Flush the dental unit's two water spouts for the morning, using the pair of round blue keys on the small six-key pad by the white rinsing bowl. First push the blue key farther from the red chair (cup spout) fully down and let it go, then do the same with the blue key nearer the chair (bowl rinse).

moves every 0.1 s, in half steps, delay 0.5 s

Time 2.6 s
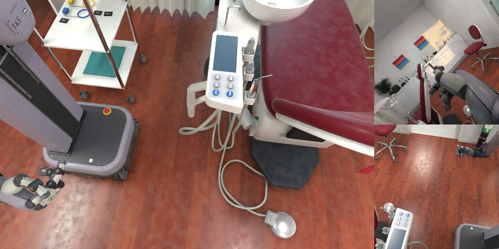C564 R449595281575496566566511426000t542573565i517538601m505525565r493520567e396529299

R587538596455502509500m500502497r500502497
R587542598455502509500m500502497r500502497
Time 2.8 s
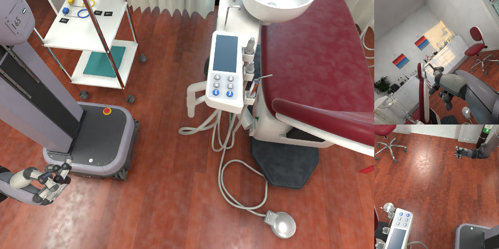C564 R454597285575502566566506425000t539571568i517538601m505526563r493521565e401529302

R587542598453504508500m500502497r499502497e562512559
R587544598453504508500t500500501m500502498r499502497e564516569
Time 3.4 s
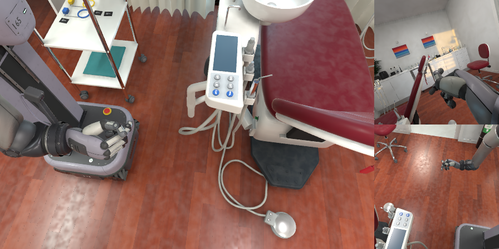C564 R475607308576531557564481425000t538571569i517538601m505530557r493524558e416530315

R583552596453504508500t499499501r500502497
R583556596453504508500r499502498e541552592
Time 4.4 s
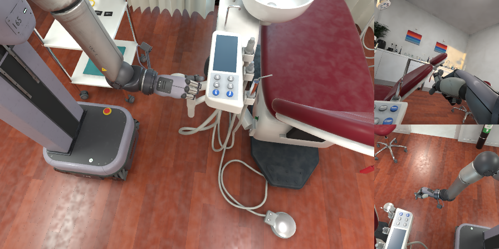C564 R511632346572567519565445448000t535570571i517538601m505534554r491531550e437548347

R514520517488500502500t499500500
hold
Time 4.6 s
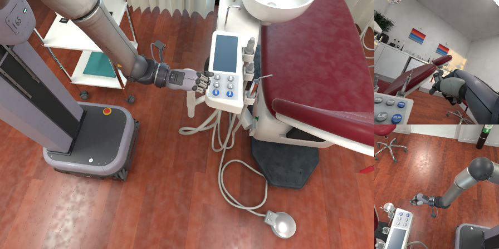C564 R517638353570570510566441454000t535570571i517538601m505534554r491532549e441555348

Rt499500501
hold
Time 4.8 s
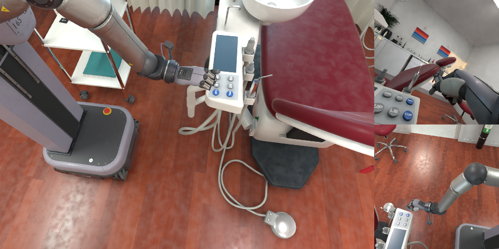C564 R521642357569572503567438459000t534570571i517538601m505534554r491532549e443562348

hold
Rt499500500
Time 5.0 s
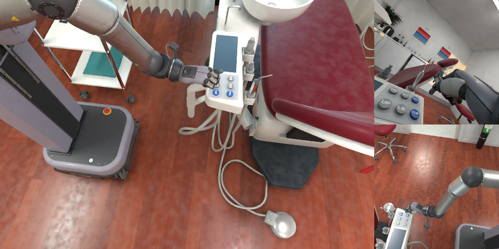C564 R523645359569573500567436462000t534570571i517538601m505534554r491532549e444565348

hold
R498498499t499500500
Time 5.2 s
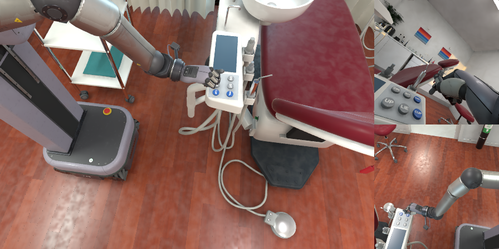C564 R523645359569573500567436462000t533570572i517538601m505534554r491532549e444565348

Rt499500500
R498498499
Rt499500500
hold
Rt499500500
hold
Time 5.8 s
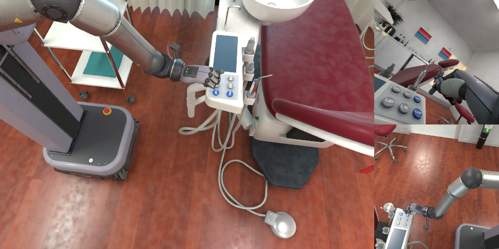C564 R523645359569573500567436462000t532570572i517538601m505534554r491532549e444565348

R497502501t499500500
R497520501
R498540499t499500500
R498548499t498500500
R499548502
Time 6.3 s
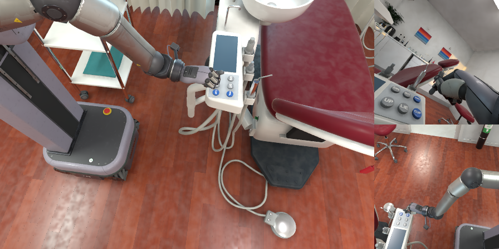C564 R523645359569573500567436462000t531570573i517538601m505534554r491532549e444565348

R499542502
R497536501
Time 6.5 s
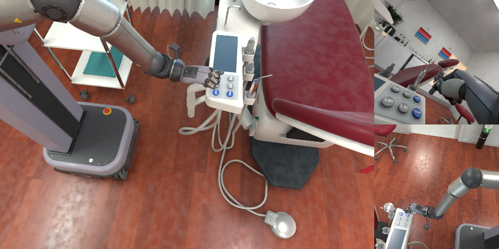C564 R523646359569573500567436462000t531570573i517538601m505534554r491532549e444566348

R497522501
hold
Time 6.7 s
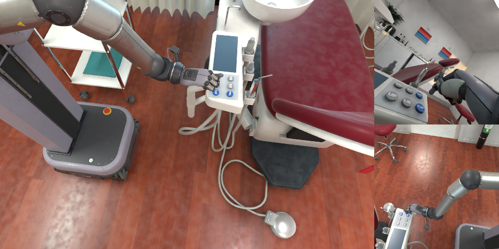C564 R523650359568573500567437462000t531569573i517538601m505534554r491532549e444570348

Ri500500499
Ri501500499
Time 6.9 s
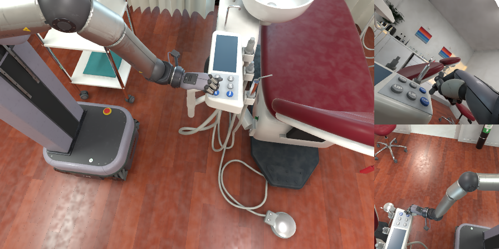C564 R523654359569573500567437462000t531569573i517538601m505534554r491532549e445574349

Ri501500499
Ri501499499
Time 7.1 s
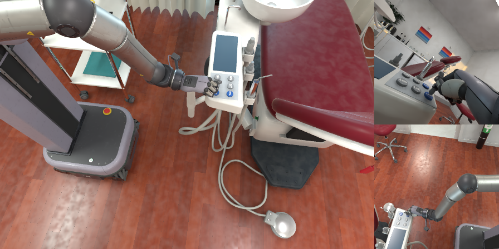C564 R523657359569573500567436462000t530569573i517538601m505534554r491532549e445576349

R499502502i500499499
R499504502i499498499
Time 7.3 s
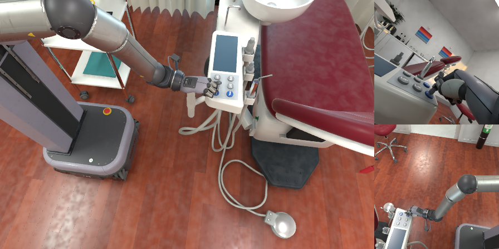C564 R523657359569573500567436462000t530570573i517539601m505534554r491532549e445576349

R500506500i499498500
Rt498500501
Ri499497500
hold
Ri500496499
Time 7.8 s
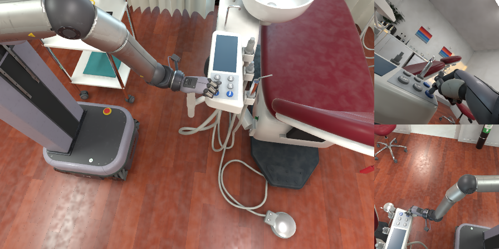C564 R523657359569573500567436462000t531570572i518538600m505534554r491532549e445576349

Ri501496497
R501504498
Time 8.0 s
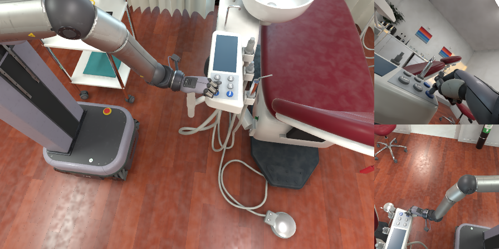C564 R523657359569572500567436462000t531570573i517539601m505534554r491532549e445577349

R502490501i501498498
R504474500i500497497
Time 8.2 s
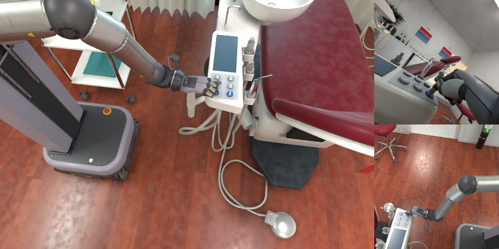C564 R523657359569572500567436462000t530569573i516538601m505534554r491532549e445577349

R520462498500502500500
R536462496499502497500i499500500
R551478493i500502502
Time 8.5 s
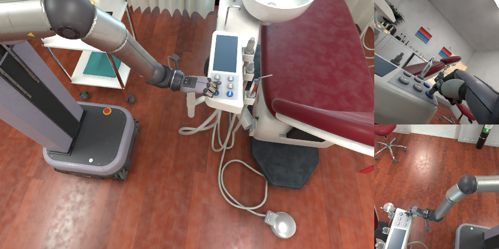C564 R523657359569572500567436462000t530569574i517538601m505534554r491532549e445577349

R555498493499502497500i500502502
R544516495
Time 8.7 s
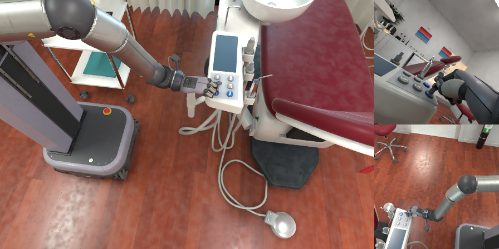C564 R523657359569573500567436462000t531569574i518537600m505534554r491532549e445575349

R527526498501502498500
R511530500
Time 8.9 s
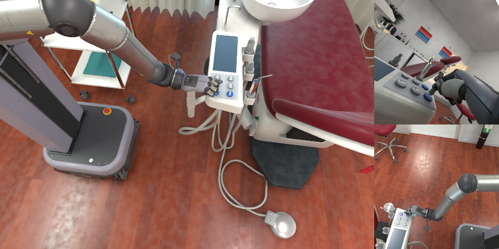C564 R525653358569573500567436462000t531569574i517535598m505534554r491532549e445573349

R502528501
hold
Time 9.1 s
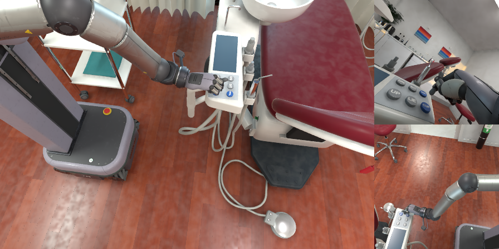C564 R529652358569572499567436462000t530569574i517537600m505534554r491532549e445576348

hold
Ri501500500
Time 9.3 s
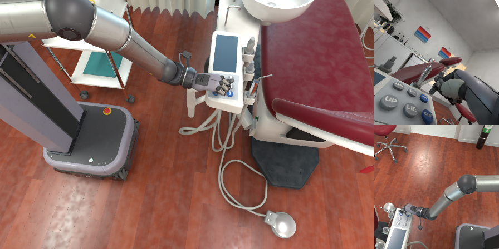C564 R533654357569572498566436462000t530569574i517538600m505534554r491532549e445580349

R500506500i501500500
hold
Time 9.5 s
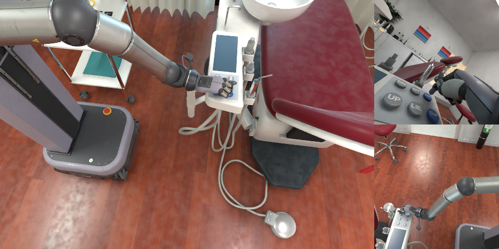C564 R534656357570572498566436461000t530569574i517538600m505534554r491532549e445583349

Ri500499501
R500490500i499499501
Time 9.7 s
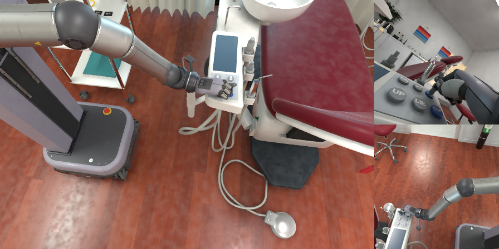C564 R534657357570571499565435461000t530569574i517538600m505534554r491532549e445583349

R500468500
R496436500i499498499
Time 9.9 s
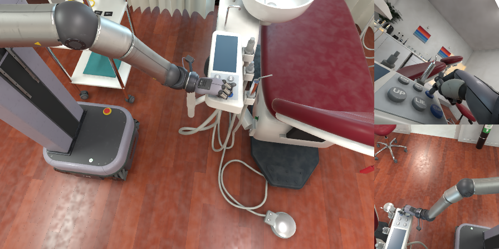C564 R534657357570571498565435461000t530569574i517538600m505534554r491532549e445583349

R485404500
R466384498i500499499
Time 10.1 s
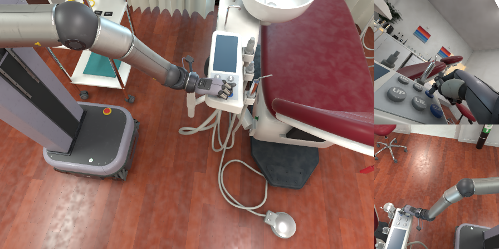C564 R534657357570571498565435461000t531569574i518538600m505534554r491532549e445584349

R447376497i501500499
R432384495
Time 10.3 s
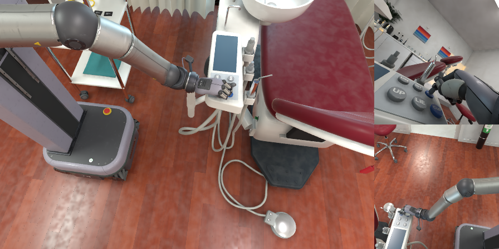C564 R534657357570572499566435461000t531569574i517539602m505534554r491532549e445582349

R422400495
R424422494
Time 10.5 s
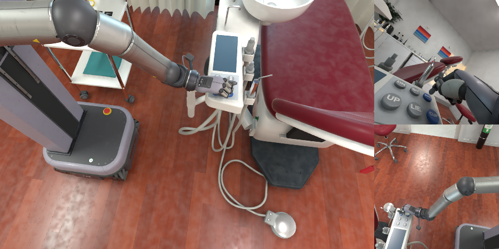C564 R534651357570572499566436461000t530569574i516538601m505534554r491532549e445575348

R436446497
R458468497
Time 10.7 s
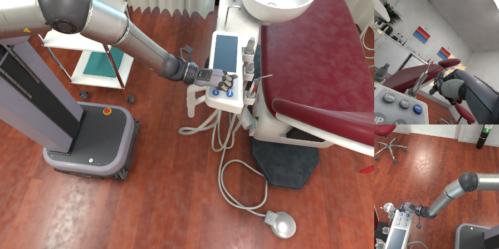C564 R531642357570572499566435461000t530569574i516538601m505534554r491532549e443564347

hold
R491494501
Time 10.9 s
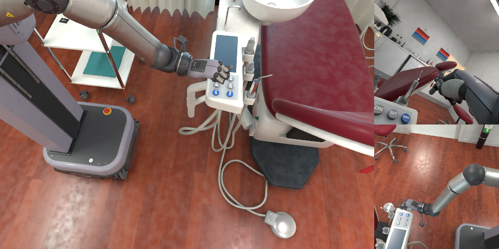C564 R525632356570572499566435461000t530569574i517538600m505534554r491532549e440553346

hold
hold
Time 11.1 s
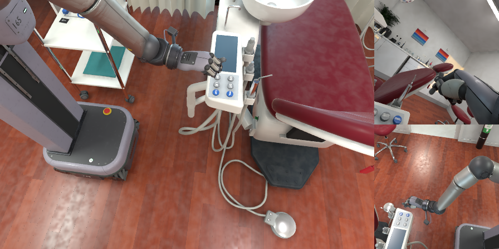C564 R519626356570572499566435461000t530569574i517538600m505534554r491532549e437547346

Rt499498503i500503502m500499503r500499502
Rt492466528i501525505m500503532r500501531
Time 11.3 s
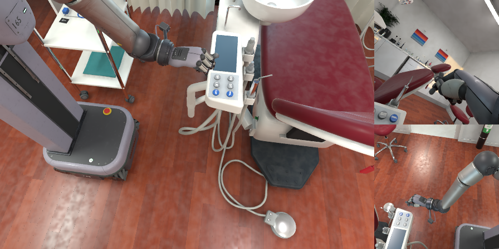C564 R516623355570572499566435461000t530569574i517538600m505534554r491532549e435544345

Rt488443531i501530504m499533549r498537552
Rt489438524i500535502m498543542r498550545
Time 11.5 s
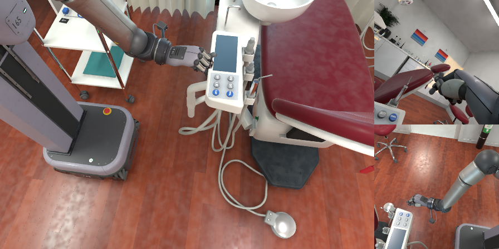C564 R515623355570572499566435461000t530569574i517538600m505534554r491532549e435544345

Rt488451506i499528500m499549519r499549521
Rt492469498i499519499m500530504r500530502
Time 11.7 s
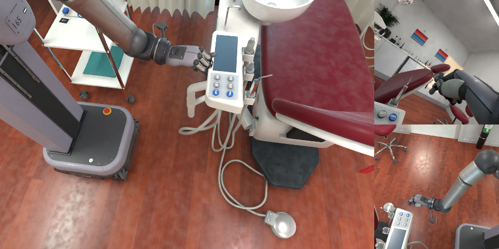C564 R515623355570572499566435461000t530569574i517538600m505534554r491532549e435544345

Rt494483497i500509500m500517500r500515499
Ri501504499r500508499
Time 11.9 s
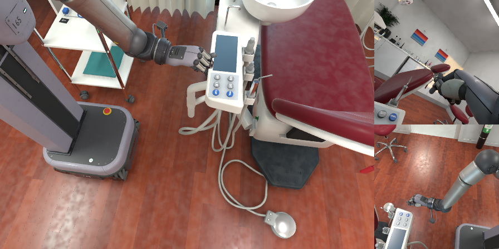C564 R515623355570572499566435461000t528555590i517551604m505531574r492528569e435544345

Ri501503499r500503499
Rt500499500
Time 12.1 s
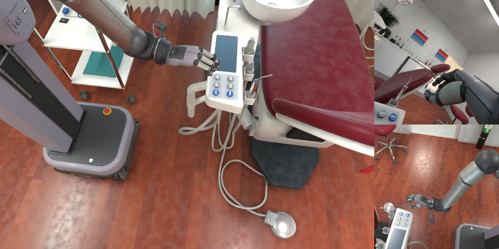C564 R515623355570572499566435461044t520513606i518573605m503566604r490568603e435544345

hold
hold
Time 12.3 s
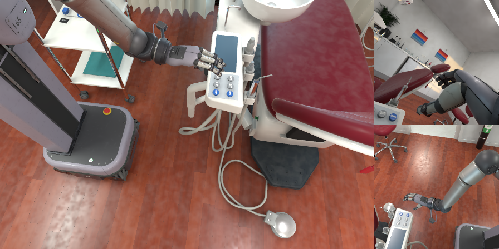C564 R515623355570572499566435461078t514495604i517585605m503585606r490585603e435544345

hold
hold
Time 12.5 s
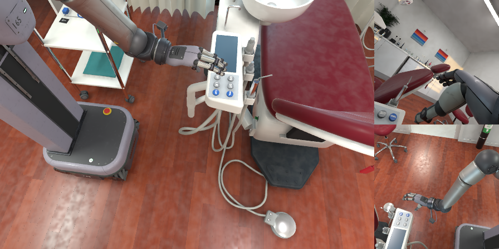C564 R515623355570572499566435461081t513490603i518587605m503589605r490590603e435544345

hold
hold
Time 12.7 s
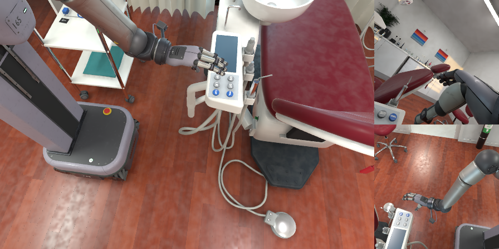C564 R515623355570572499566435461081t513489603i518589604m503589605r490590602e435544345

hold
hold
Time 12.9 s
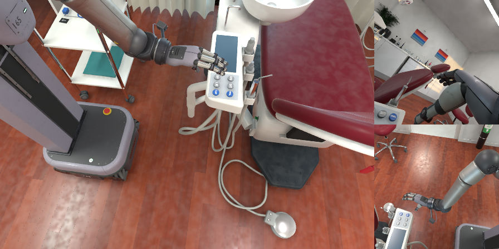C564 R515623355570572499566435461081t513490603i518589604m503589605r490590602e435544345

hold
hold
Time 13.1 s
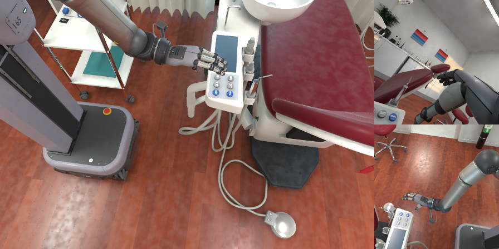C564 R515623355570572499566435461081t513490603i518589604m503589605r490590602e435544345

hold
hold
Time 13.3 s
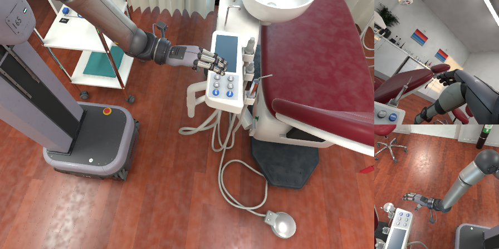C564 R515623355570572499566435461081t513490603i518589604m503589605r490590602e435544345

hold
hold
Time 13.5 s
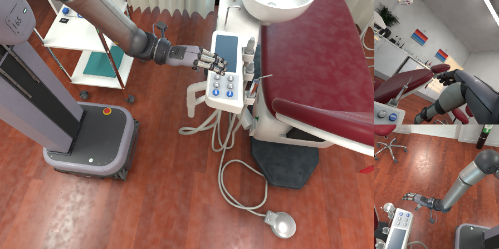C564 R515623355570572499566435461081t513490603i518589604m503589605r490590602e435544345

hold
hold
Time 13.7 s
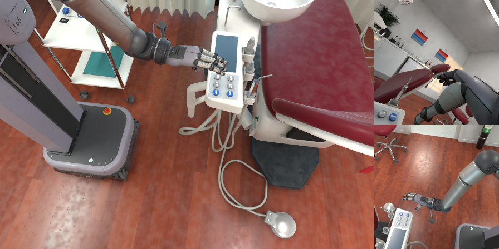C564 R515623355570572499566435461081t513490603i518589604m503589605r490590602e435544345

done
